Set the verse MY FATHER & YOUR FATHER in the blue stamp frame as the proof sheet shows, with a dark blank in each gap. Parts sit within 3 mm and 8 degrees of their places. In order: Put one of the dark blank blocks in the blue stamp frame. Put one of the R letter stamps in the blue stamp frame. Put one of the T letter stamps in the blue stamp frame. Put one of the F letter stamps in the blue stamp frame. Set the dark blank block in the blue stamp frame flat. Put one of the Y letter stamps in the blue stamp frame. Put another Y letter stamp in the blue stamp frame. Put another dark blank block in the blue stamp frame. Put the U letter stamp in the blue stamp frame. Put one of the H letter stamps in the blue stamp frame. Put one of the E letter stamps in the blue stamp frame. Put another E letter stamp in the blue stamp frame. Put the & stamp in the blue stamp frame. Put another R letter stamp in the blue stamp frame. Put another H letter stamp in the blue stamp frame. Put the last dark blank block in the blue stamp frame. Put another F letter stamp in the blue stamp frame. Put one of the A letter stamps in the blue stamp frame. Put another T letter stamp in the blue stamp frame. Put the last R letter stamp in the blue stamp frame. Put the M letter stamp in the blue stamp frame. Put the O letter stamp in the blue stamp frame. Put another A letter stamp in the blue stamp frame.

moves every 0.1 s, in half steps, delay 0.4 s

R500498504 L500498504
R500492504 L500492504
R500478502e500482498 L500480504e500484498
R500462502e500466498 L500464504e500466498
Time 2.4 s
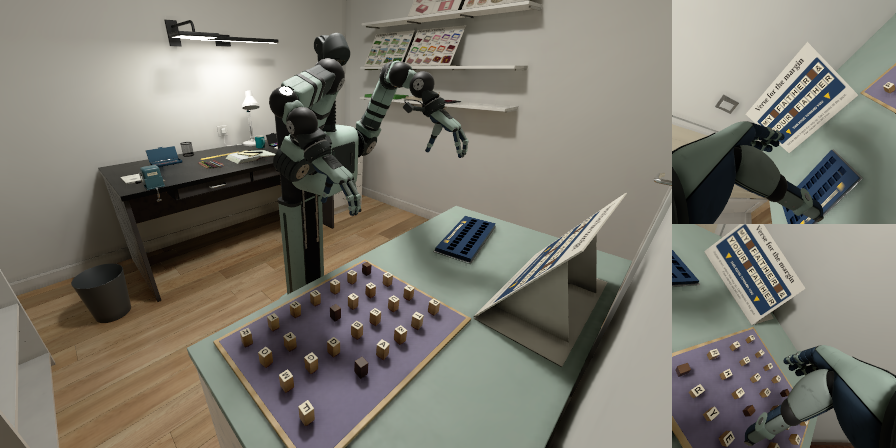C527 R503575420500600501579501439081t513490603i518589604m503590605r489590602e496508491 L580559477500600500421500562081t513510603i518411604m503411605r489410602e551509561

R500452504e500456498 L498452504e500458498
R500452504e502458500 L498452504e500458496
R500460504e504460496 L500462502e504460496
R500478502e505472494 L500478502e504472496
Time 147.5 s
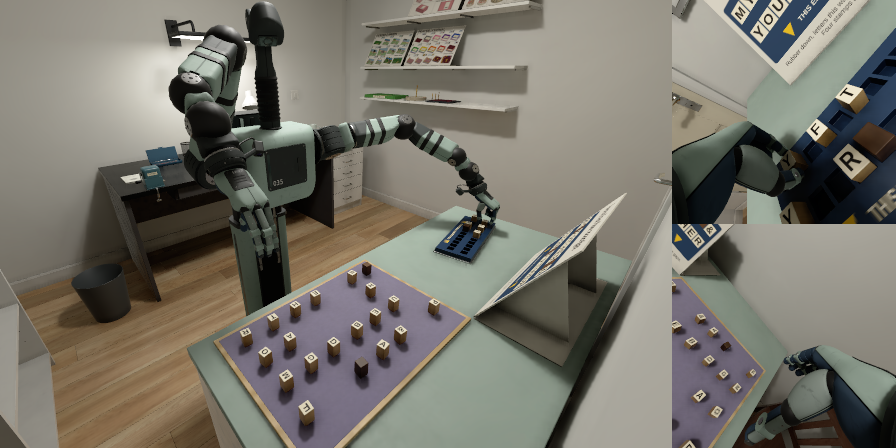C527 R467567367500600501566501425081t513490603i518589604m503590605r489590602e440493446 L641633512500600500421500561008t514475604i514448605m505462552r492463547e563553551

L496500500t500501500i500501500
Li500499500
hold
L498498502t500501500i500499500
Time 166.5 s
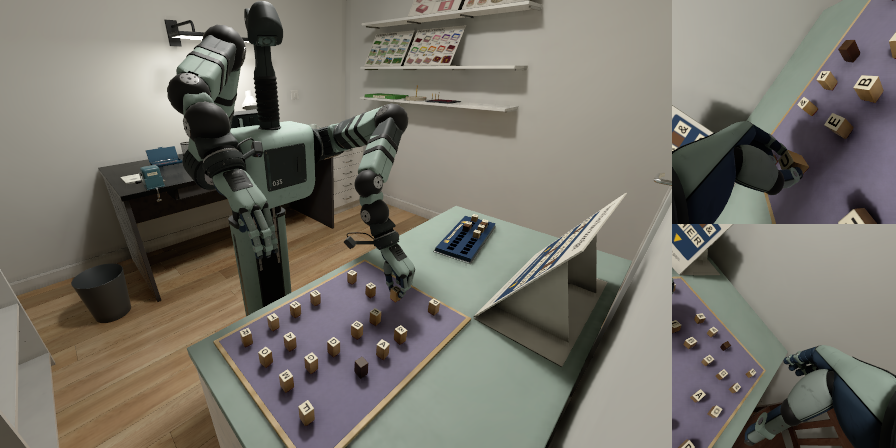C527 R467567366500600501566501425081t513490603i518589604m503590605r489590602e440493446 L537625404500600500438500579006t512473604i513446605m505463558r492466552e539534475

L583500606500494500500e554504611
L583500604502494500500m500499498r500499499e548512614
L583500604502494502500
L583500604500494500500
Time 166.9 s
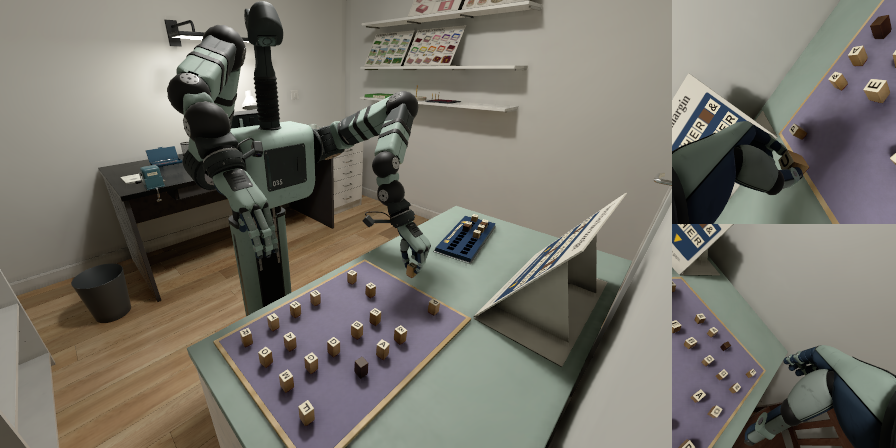C527 R467567366500600501566501425081t513490603i518589604m503590605r489590602e440493446 L552619421500600500435500576006t512473604i513446605m505463555r492466549e550528492

L583500604500492500500
L583498604500492500500i502515495r500499499
L583498606500494500500
L581500602500494500500e492548606
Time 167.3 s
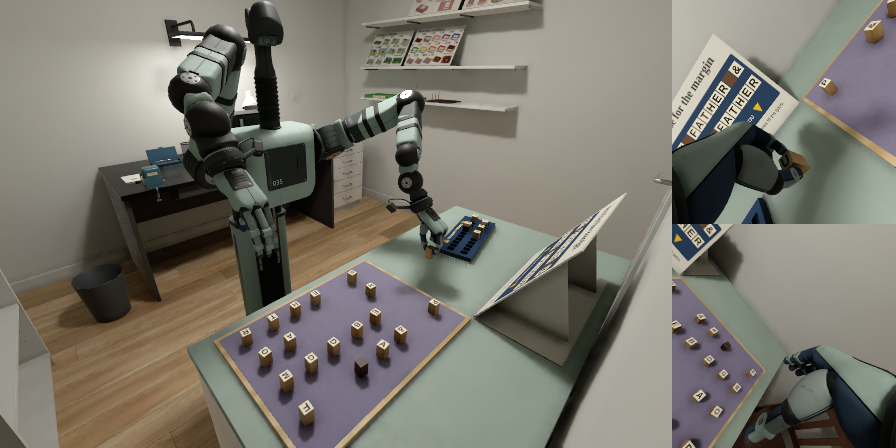C527 R467567366500600501566501425081t513490603i518589604m503590605r489590602e440493446 L570619443500600500432500573006t512473604i513446605m505462553r492465548e560530517

L583500604502494500500e487556595
L581498602502494500500
L583498604500492500500
L583498604500492500500
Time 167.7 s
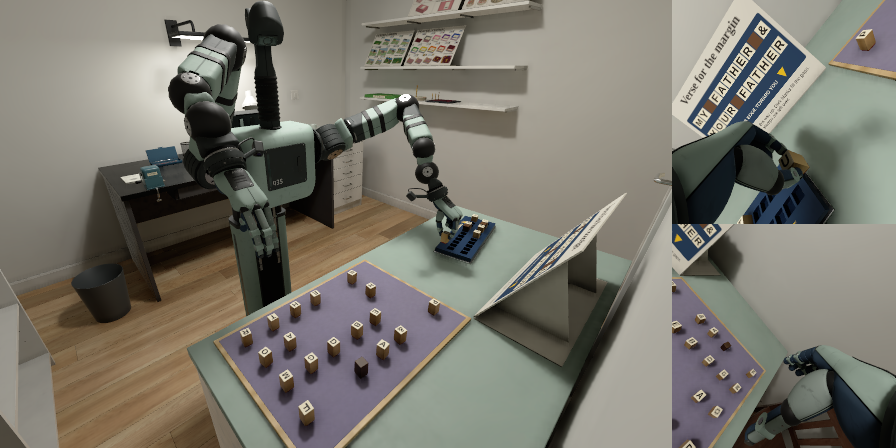C527 R467567367500600501566501425081t513490603i518589604m503590605r489590602e440493446 L586619462500600500429500570006t512473604i513446605m505462553r492465547e561536543

L579500601502494500500
L576500595502494498500
L565502584e494526513
L553506566500496500500e499516506
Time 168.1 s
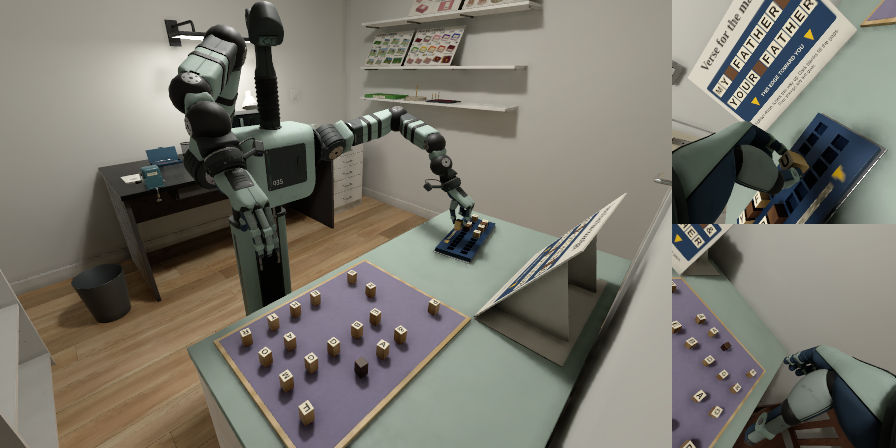C527 R467567367500600501566501425081t513490603i518589604m503590605r489590602e440493446 L606619487500600500425500566006t512473604i513446605m505462553r492464547e557548562

L537514550500496500500t503484494e502504496
L519528526
L505536509
L498532502
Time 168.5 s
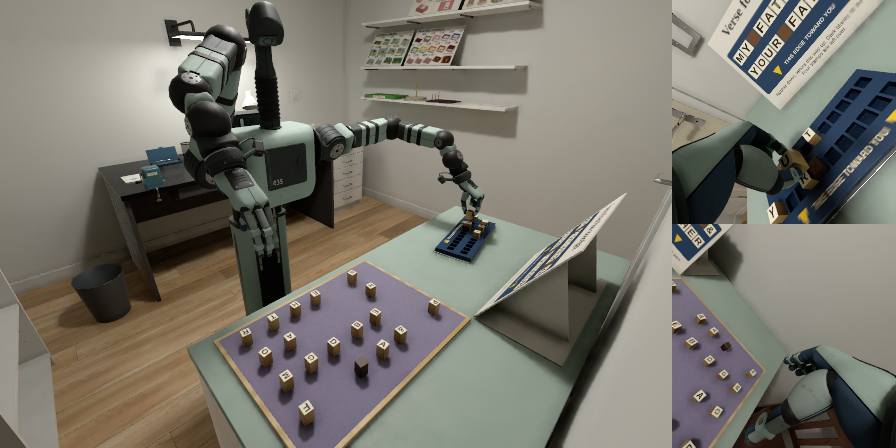C527 R467567367500600501566501425081t513490603i518589604m503590605r489590602e440493446 L622620507500600500422500563006t512473604i513446605m505462553r492464547e555557568

L498516500
hold
L496500502
hold
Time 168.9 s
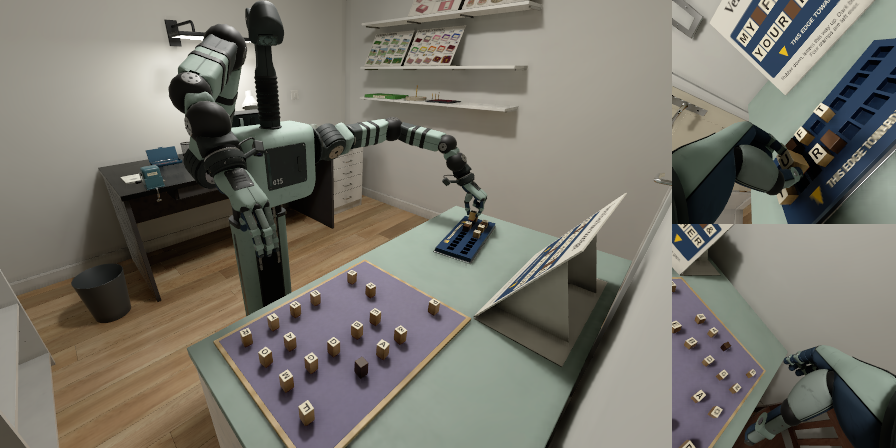C527 R467567367500600501566501425081t513490603i518589604m503590605r489590602e440493446 L628626513500600500421500562006t513473604i513446605m505462553r492464547e555557567

hold
hold
hold
L494496499
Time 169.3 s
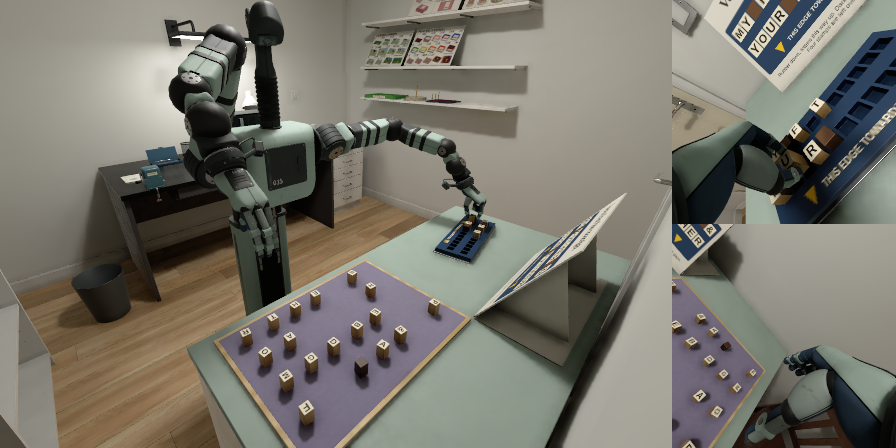C527 R467567367500600501566501425081t513490603i518589604m503590605r489590602e440493446 L628628513500600500421500562006t513473604i513446605m505462553r492464547e556557567

hold
L494496499
L496496500
hold
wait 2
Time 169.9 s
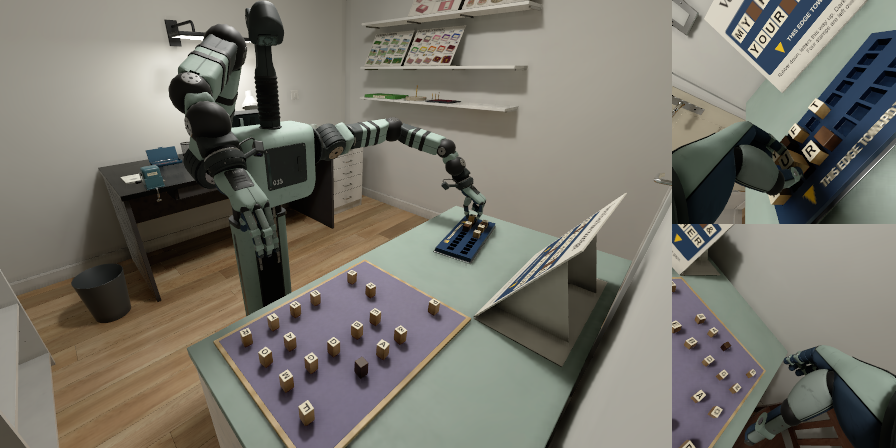C527 R467567367500600501566501425081t513490603i518589604m503590605r489590602e440493446 L628628513500600500421500562006t513473604i513446605m505462553r492464547e555558567

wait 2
L496498502
L496502504498500498500
L496504504496500496500
L496506502496500496500
L496506502t501484495
L496508502
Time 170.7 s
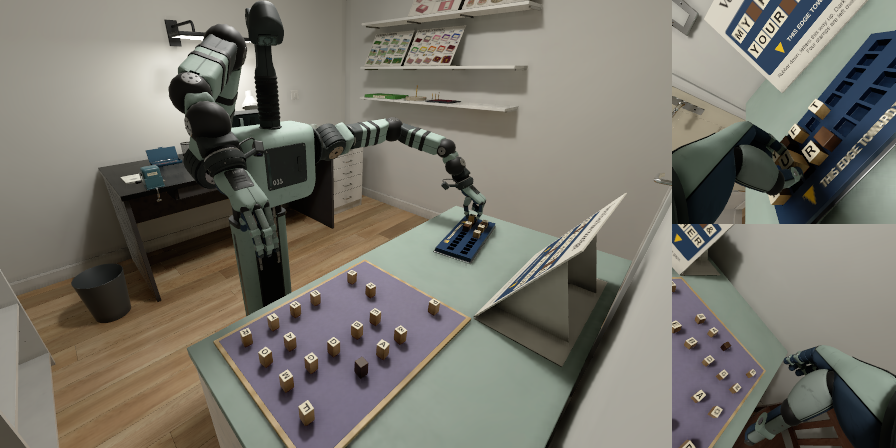C527 R467567367500600501566501425081t513490603i518589604m503590605r489590602e440493446 L628628513500600500421500562006t513473604i513446605m505462553r492464547e555558567

L498508500
L498508500
L496506502
L496506502
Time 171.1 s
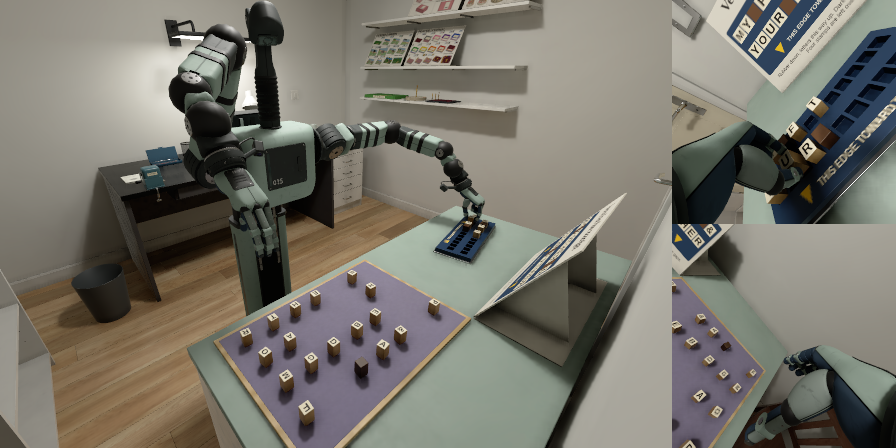C527 R467567367500600501566501425081t513490603i518589604m503590605r489590602e440493446 L628630514502600498422503562006t513473604i513446605m505462553r492464547e554560569

L498508502
L498508500
L498506500
hold
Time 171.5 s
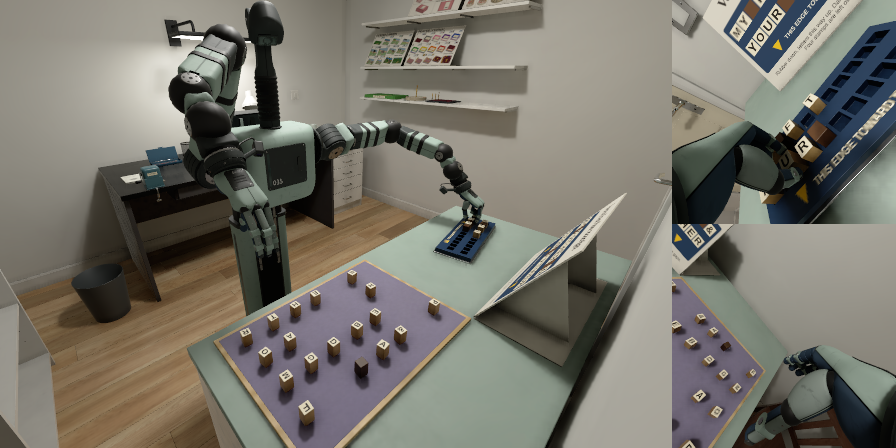C527 R467567366500600501566501425081t513490603i518589604m503590605r489590602e440493446 L628632514502600498421503562006t513473604i513446605m505462553r492464547e555560568

hold
hold
L498504502t501489497i502511497
Lt500497499i500503499
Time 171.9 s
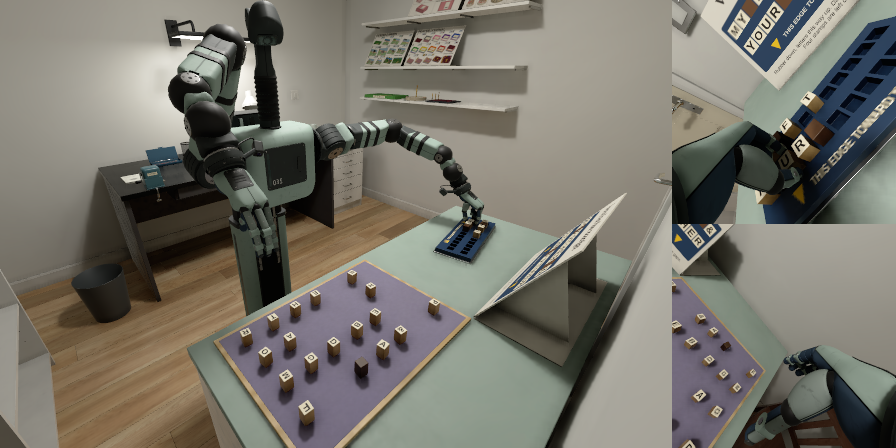C527 R467567367500600501566501425081t513490603i518589604m503590605r489590602e440493446 L628634513502600498422503562007t513473604i513446605m505462553r492464547e555559568

Lt500501500i500499500
hold
L496500502i500499500
L496496502t500501500i500499500
L496488502t500503500i500497500
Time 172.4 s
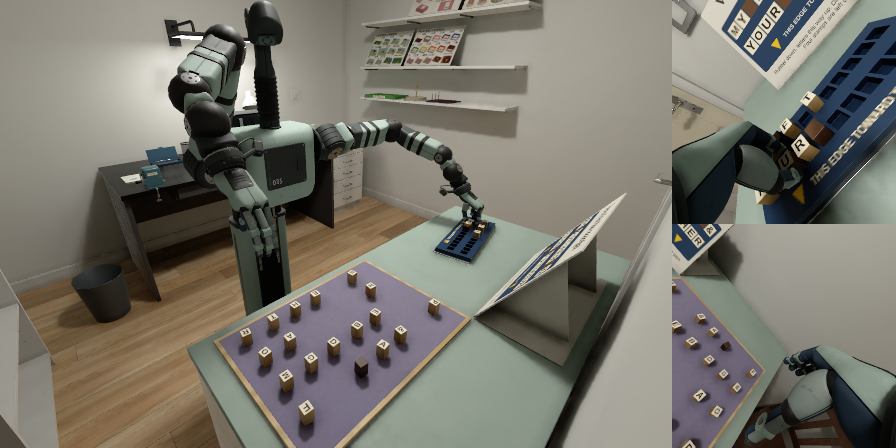C527 R467567367500600501566501425081t513490603i518589604m503590605r489590602e440493446 L628634513502600498422503562008t513475604i513446605m505462553r492464547e555559567

L494474499t500504500i500496500
L489456493t500504500i500497500m500500501r500501501
L478446483500502500500i500499500m500501505r500501504
L456448465500504500500t500505500i500497500m500502506r500502506
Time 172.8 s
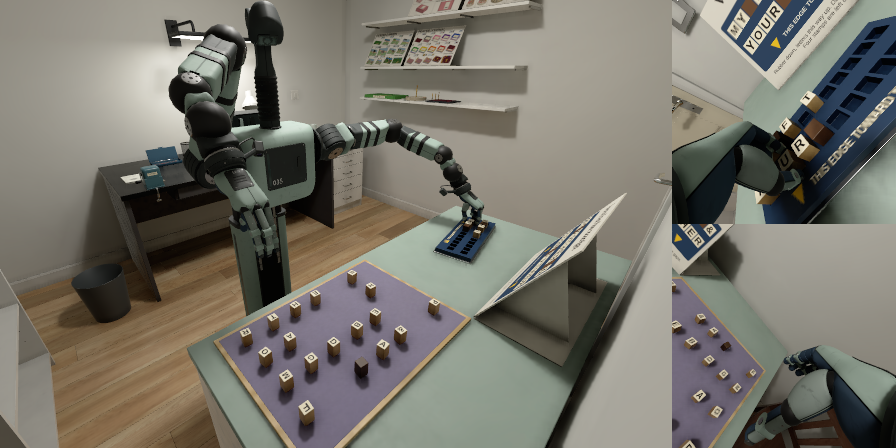C527 R468567367500600501566501425081t513490603i518589604m503590605r489590602e440493446 L628634513502600498422503562010t513476604i513444605m505462553r492464547e555559567

L436460444502506500500t500504500m500501506
L423476431502506500500m500500505r500501504
L418488426500506500500r500500503
L414494424500506500500
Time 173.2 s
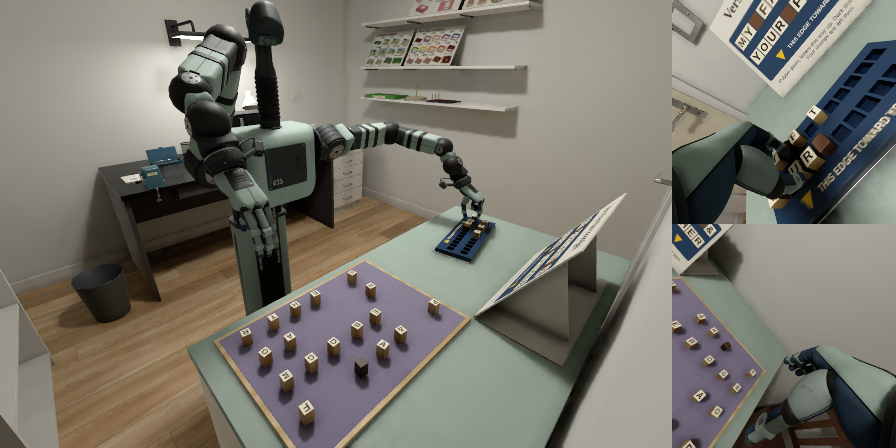C527 R467567367500600501566501425081t513490603i518589604m503590605r489590602e440493446 L625625511502600498422503562015t513480604i513441605m505463556r492465549e554561570

L414496424500506500500e517456474
L414498422500506500500e523446458
L414498422500506500500e524434444
L414496422500506502500
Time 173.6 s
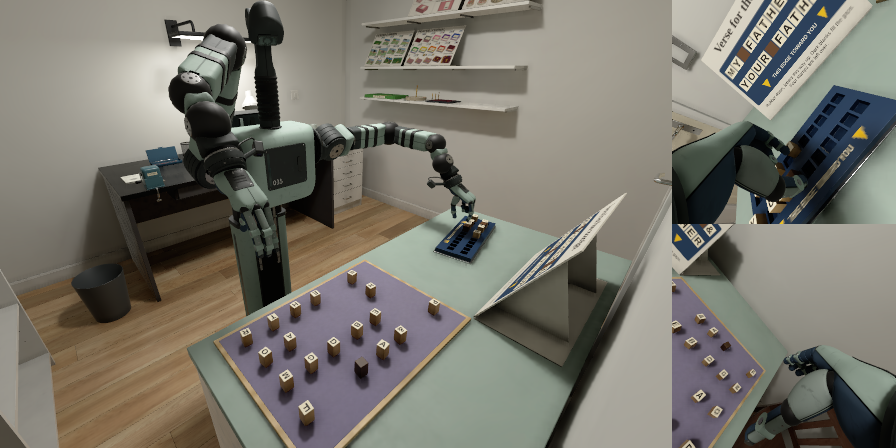C527 R467567366500600501566501425081t513490603i518589604m503590605r489590602e440493446 L611621498502600499424503565020t512483604i513438605m505464561r492467554e553562570

L414496424500506502500
L414498424500506500500
L416498422500508500500
L416498422500508500500
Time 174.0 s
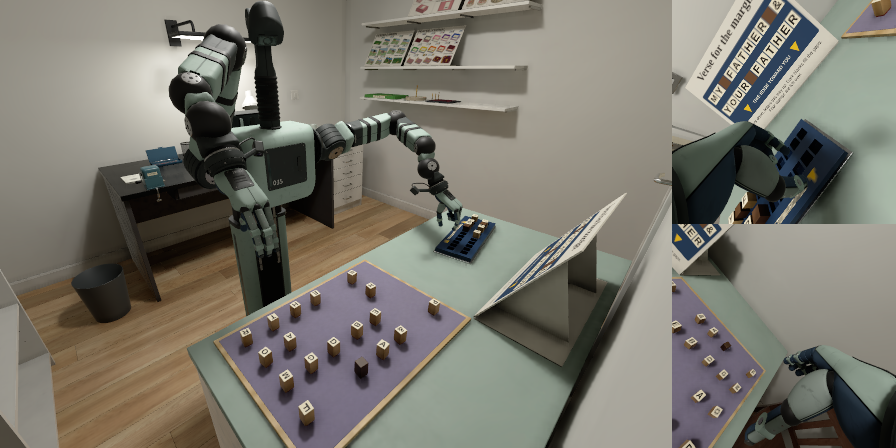C527 R467567367500600501566501425081t513490603i518589604m503590605r489590602e440493446 L591621480502600499428502569020t512483604i513438605m505464562r492466555e558551562

L414498422500506500500
L414498422500506500500e490468378
L412498422500506502500e481476379
L414496424500506500500e471480382
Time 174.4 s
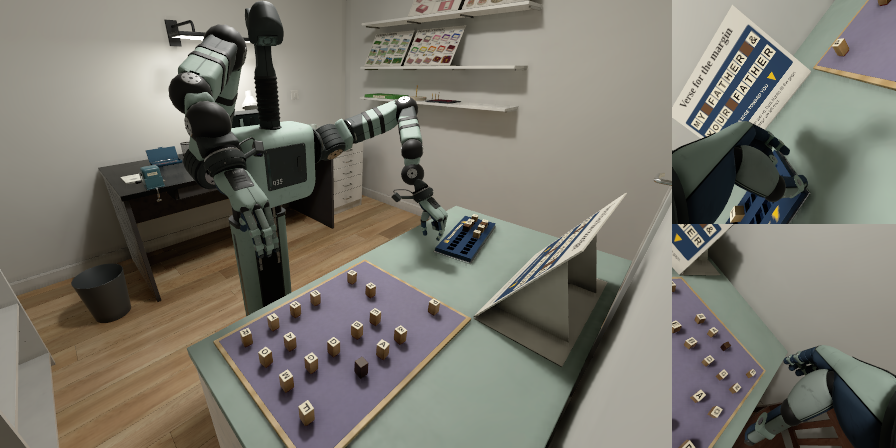C527 R467567367500600501566501425081t513490603i518589604m503590605r489590602e440493446 L574621463501600499431501573020t512483604i513438605m505464562r492466555e562537543

L416496424500506500500
L414498422500506500500
L416498422500506500500
L416498424500506500500
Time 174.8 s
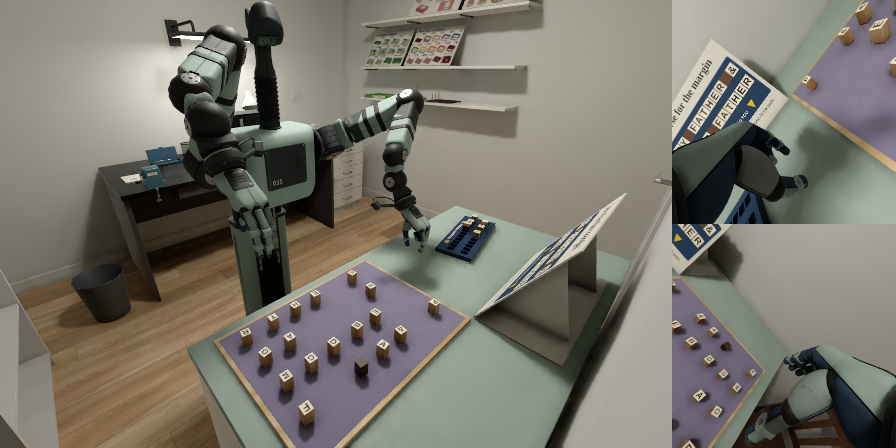C527 R467567366500600501566501425081t513490603i518589604m503590605r489590602e440493446 L556621446501600500435500576020t512483604i513438605m505464562r492466555e559529517

L422498427500506500500
L433500438498506502500e455512437
L447500454e465514454
L467500472500502500500e477510471
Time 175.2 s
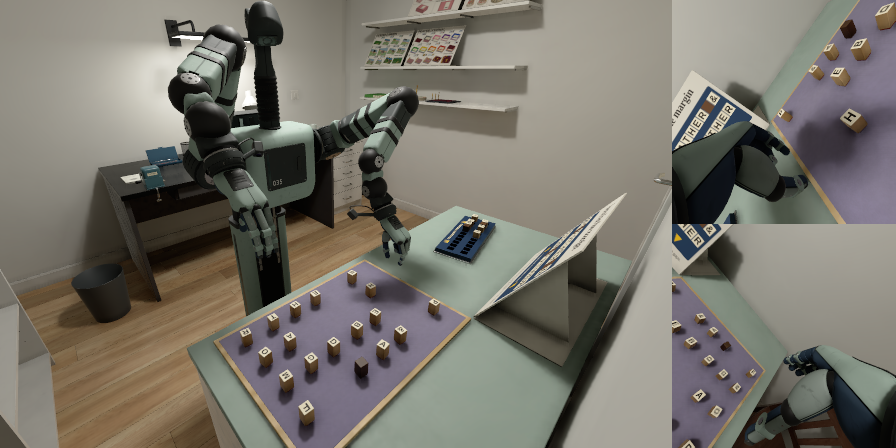C527 R467567366500600501566501425081t513490603i518589604m503590605r489590602e440493446 L538621430501600500438500579020t512483604i513438605m505464562r492466555e549526493

L483500486
L492498495
hold
hold
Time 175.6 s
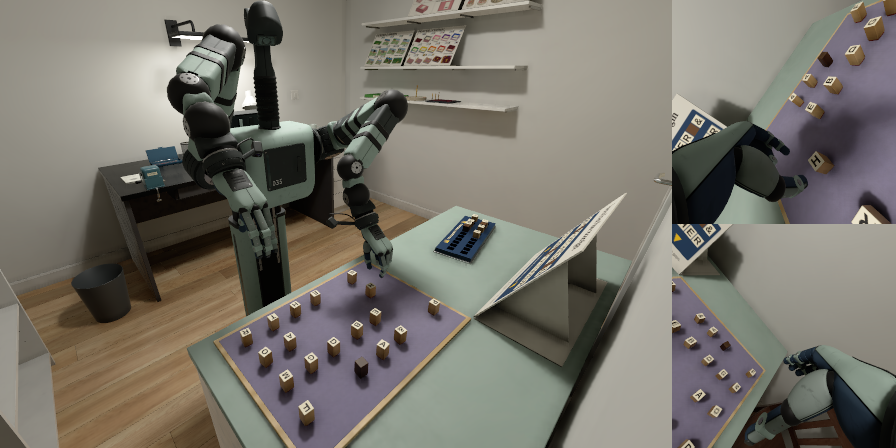C527 R467567366500600501566501425081t513490603i518589604m503590605r489590602e440493446 L526621418500600500440500580020t512483604i513438605m505464562r492466555e539527479

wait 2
L502500502
L504500504
L504500504
hold
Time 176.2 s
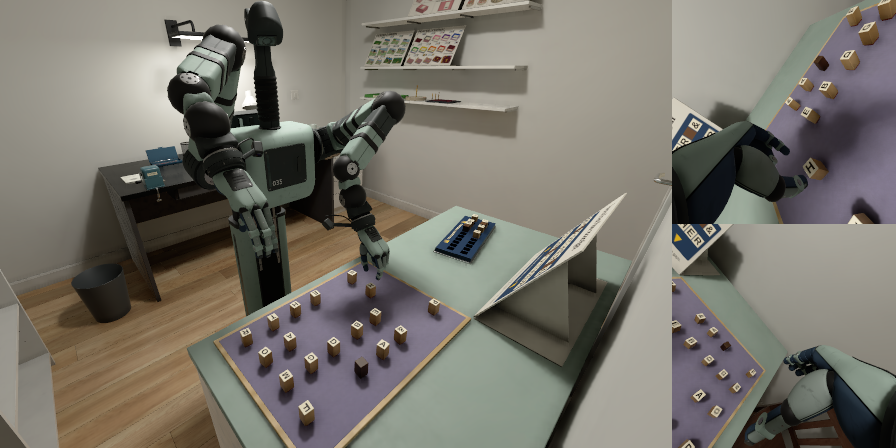C527 R467567366500600501566501425081t513490603i518589604m503590605r489590602e440493446 L523621416500600500441500581020t512483604i513438605m505464562r492466555e537528477

hold
hold
L498512500500502500500
L496528500t500499500i500501500
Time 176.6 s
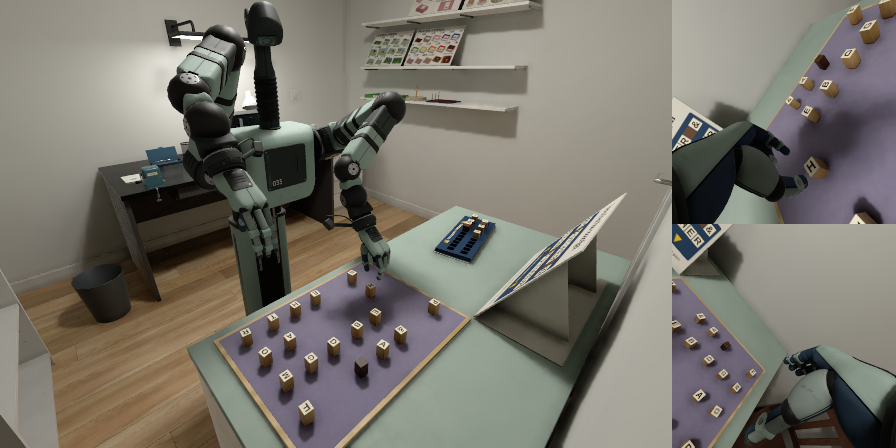C527 R467567366500600501566501425081t513490603i518589604m503590605r489590602e440493446 L524622416500600500441500581020t512483604i513438605m505464562r492466555e537528477

L494542499t500496500i500503500
L496546500t501491499i501508499m500500499r500500498
L498540502t500498500i500502500m500500501r500500501
L500526502t500498500i500503500r500500501
L498514502t500493499i500507499m500500499r500500499
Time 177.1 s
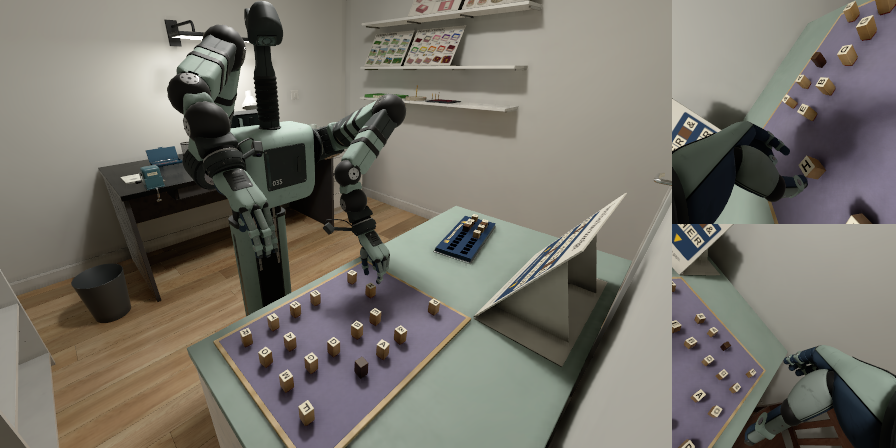C527 R467567366500600501566501425081t513490603i518589604m503590605r489590602e440493446 L523626416500600501442500581019t513483604i513438605m505464562r492466555e537530476

L498506502t499499500i499501500m500499500r499500500
Lt500497500i500503500r500500501
Lt500497499i500503499r500500501
Lt501490497i501510497m500500498r500500498
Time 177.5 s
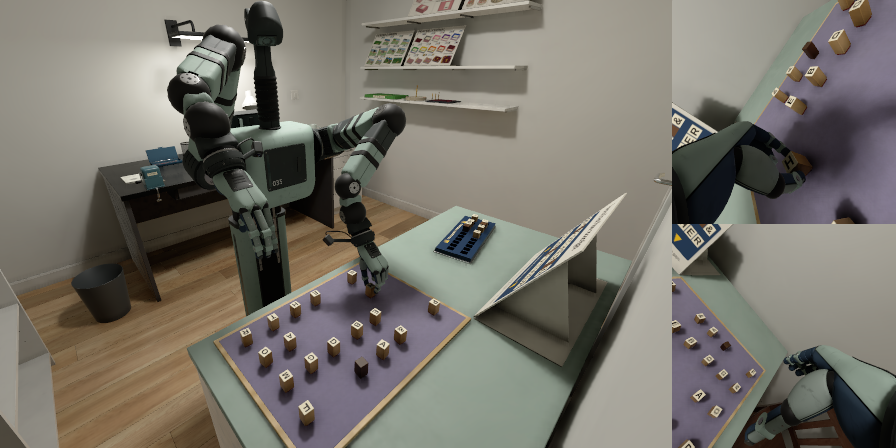C527 R467567366500600501566501425081t513490603i518589604m503590605r489590602e440493446 L523633416500600501441500581012t513478604i513443605m505464562r492466555e537535473

Lt501485495i502515495m500500497
Lr500500497
L500488502t501486496m500500497
L500476504r500500498
L505458507t502485495m500500497r500500498
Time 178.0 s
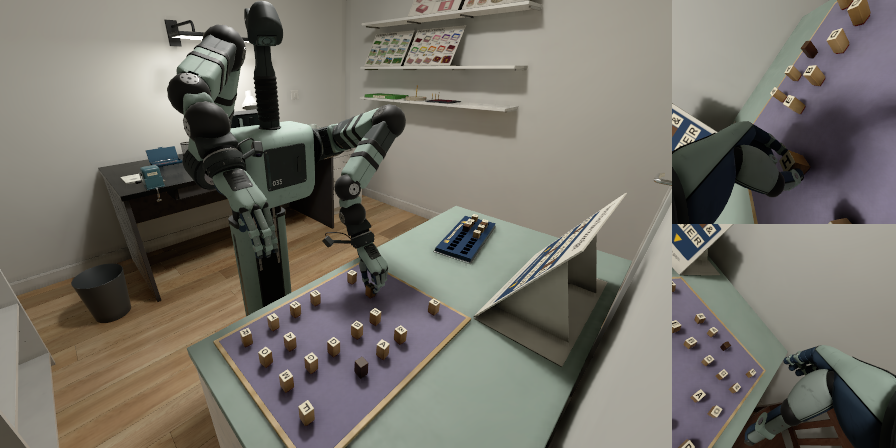C527 R467567366500600501566501425081t513490603i518589604m503590605r489590602e440493446 L523634416500600500442500581008t513475604i513446605m505463562r492466555e537536472

L513448512r500500498
L535446528500498500500
L555454544500496500500m500500498r500499498e545472563
L574470557500492500500
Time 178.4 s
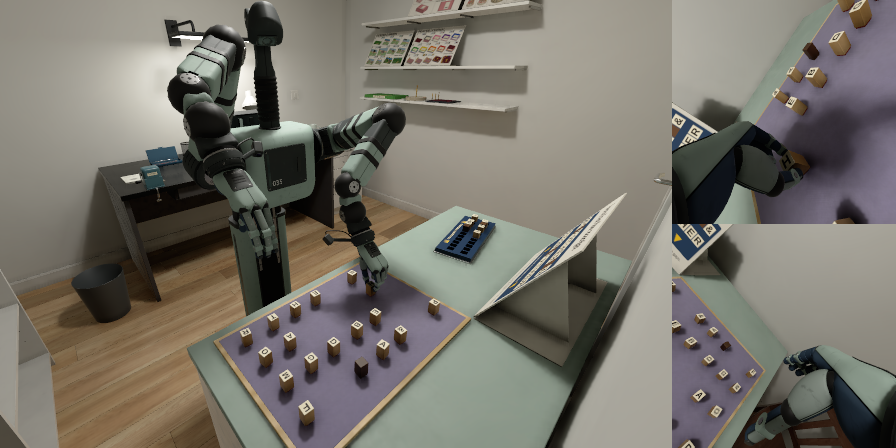C527 R467567366500600501566501425081t513490603i518589604m503590605r489590602e440493446 L523632416500600500442500581007t513474604i513447605m505463558r492466552e537534473

L585486564500492500500
L589494566500492500500t501486496i502515495m500500498r500499498
L589498568500492500500
L585498566500492500500e548514594
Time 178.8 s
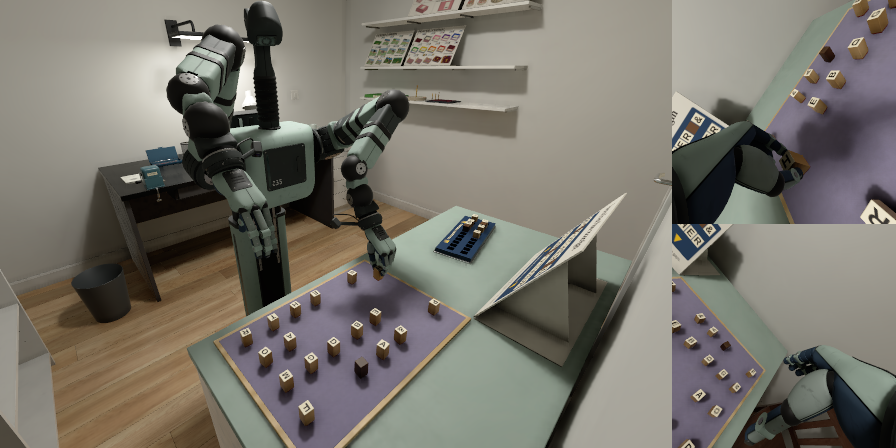C527 R467567366500600501566501425081t513490603i518589604m503590605r489590602e440493446 L530621421500600500441500580007t513474604i513447605m506463556r491466550e542527483

L587500566500492500500
L587500566500492500500
L589498566500492500500
L587498566500492500500
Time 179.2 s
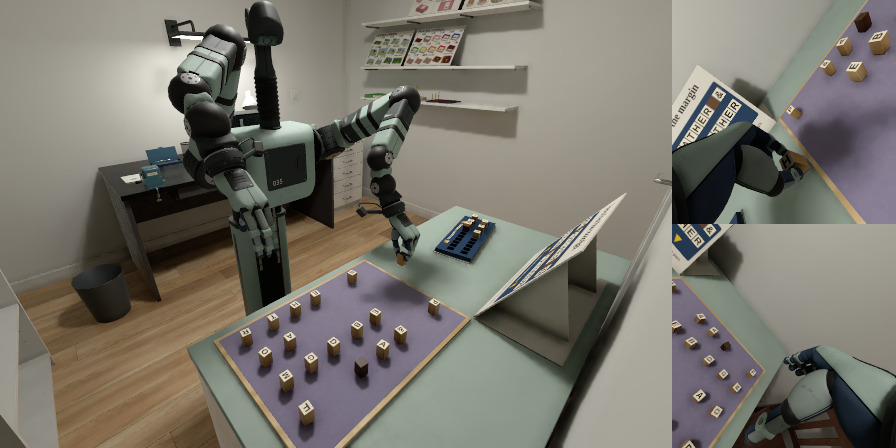C527 R467567366500600501566501425081t513490603i518589604m503590605r489590602e440493446 L548619434500600500436500577007t513474604i513447605m506463553r491465547e553526500

L587500566500492500500
L585500564500492500500
L587498564500492500500e504530575
L585498564500494500500e503536567
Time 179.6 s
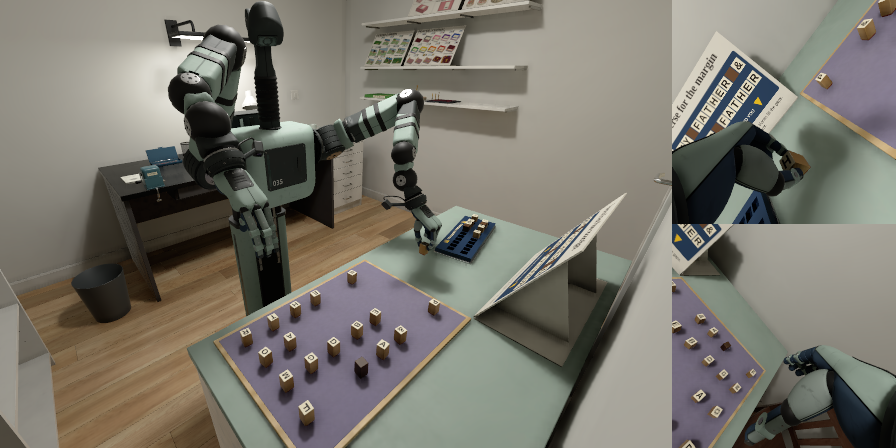C527 R467567366500600501566501425081t513490603i518589604m503590605r489590602e440493446 L567619448500600500431500573007t513474604i513447605m506463553r491465547e560530521

L587498566500492500500
L585498564500492500500
L585498564500492498500
L582500562502492498500
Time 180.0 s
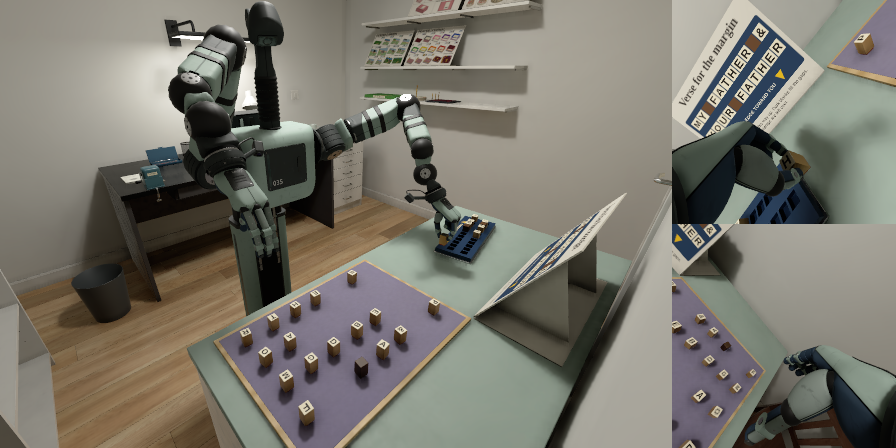C527 R467567367500600501566501425081t513490603i518589604m503590605r489590602e440493446 L586619461500600500427500569007t513474604i513447605m506463553r491465547e562535538

L578502557500492500500
L567508550500494500500
L548516538500496498500
L526528521
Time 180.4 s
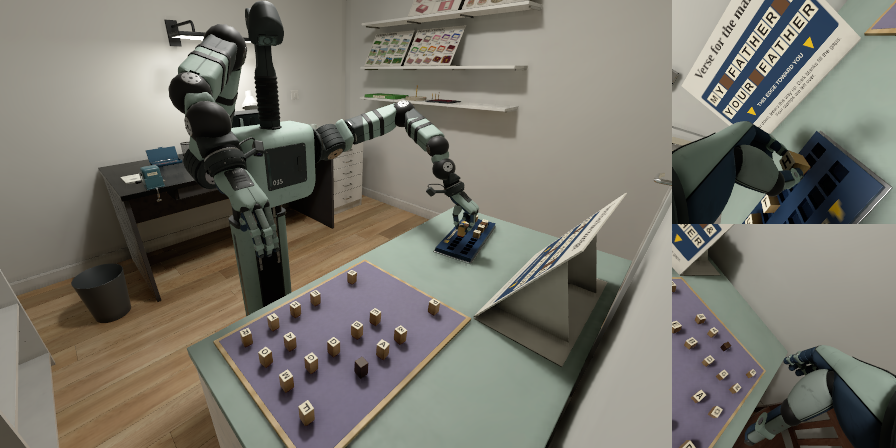C527 R467567367500600501566501425081t513490603i518589604m503590605r489590602e440493446 L605620475500600500424500565007t513474604i513447605m506463553r491465547e561541550

L507538507
L498530500
L496518500
L496506500
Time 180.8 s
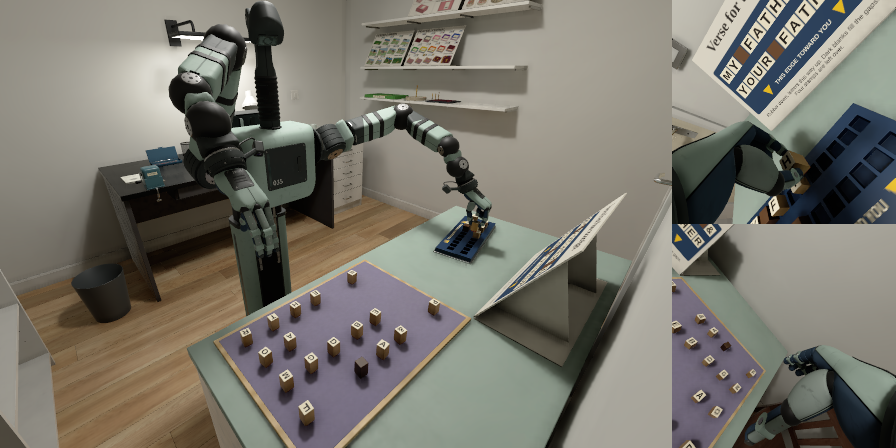C527 R467567367500600501566501425081t513490603i518589604m503590605r489590602e440493446 L619621485500600500421500562007t513474604i513447605m506463553r491465547e561544552

hold
hold
L498498500
hold
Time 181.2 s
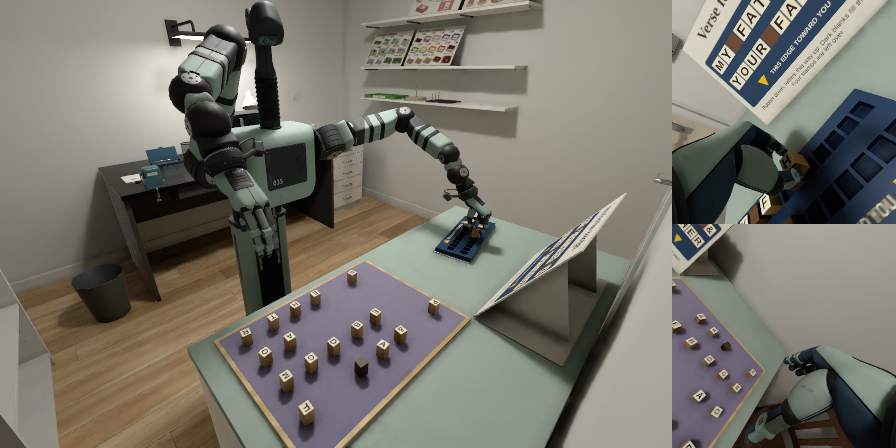C527 R467567366500600501566501425081t513490603i518589604m503590605r489590602e440493446 L621628486500600500421500561007t513474604i513447605m506463553r491465547e562546550

hold
hold
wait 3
L494496499
hold
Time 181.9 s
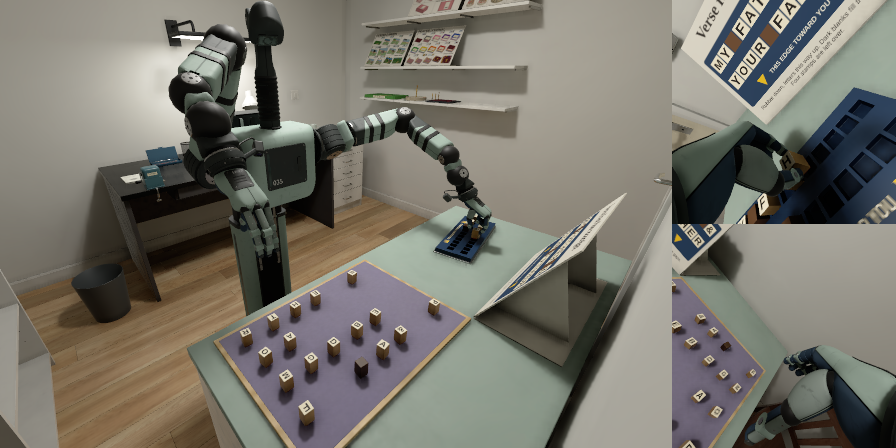C527 R467567367500600501566501425081t513490603i518589604m503590605r489590602e440493446 L621629486501600500421500561007t513474604i513447605m506463553r491465547e562546550

hold
L496498502500500502500
hold
hold
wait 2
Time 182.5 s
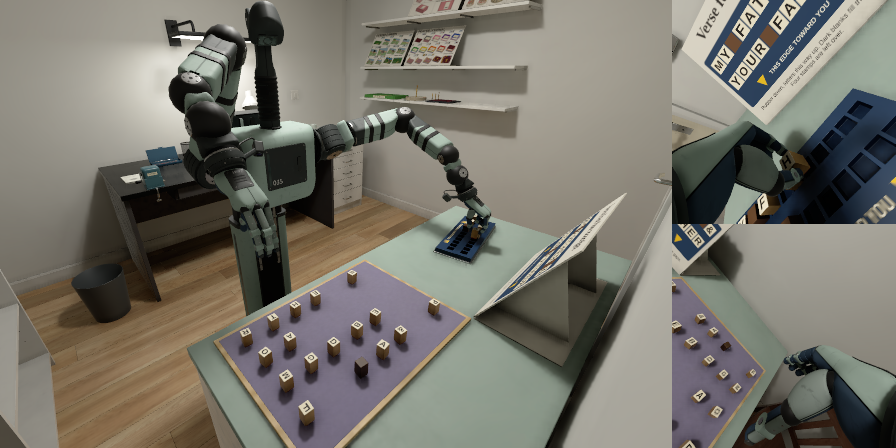C527 R467567367500600501566501425081t513490603i518589604m503590605r489590602e440493446 L621629486501600500421500561007t513474604i513447605m506463553r491465547e562546550

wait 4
L498498498
L500502496
L500504498500502498500
L498506500
L498508502500500500500
L498508500
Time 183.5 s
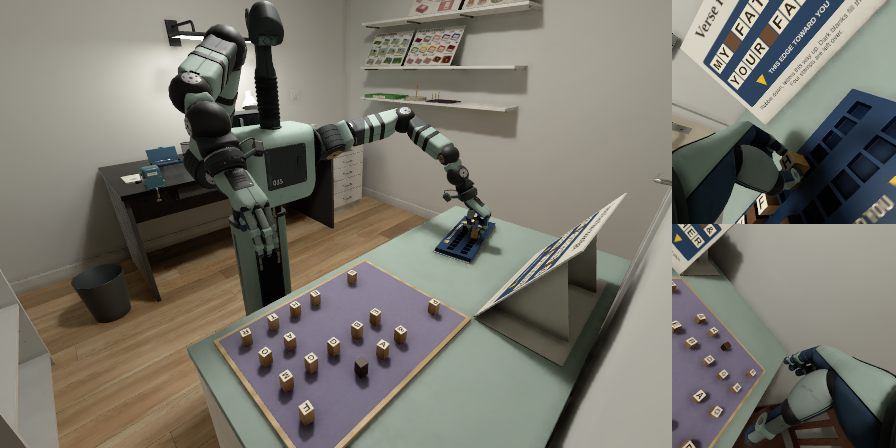C527 R467567367500600501566501425081t513490603i518589604m503590605r489590602e440493446 L621629486500600500421500561007t513474604i513447605m506463553r491465547e562546550

L498506500
L496506500
L498508502
L498510502t501484495i502513496r500499500
